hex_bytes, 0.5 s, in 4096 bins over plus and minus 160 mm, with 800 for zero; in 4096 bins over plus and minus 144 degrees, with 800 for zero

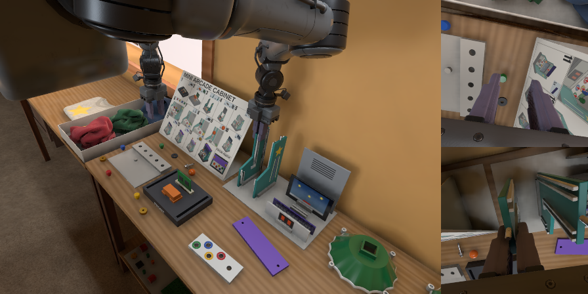R 161 525 772, 0 100 0, 70 0 -72, 12. L -231 586 987, 1 100 0, 71 0 70, 38. Base. Camera 728, 3 60 80, 100 -6 0

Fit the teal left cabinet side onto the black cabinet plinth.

6667C142E800800800FFF80080080080080080098F800800800
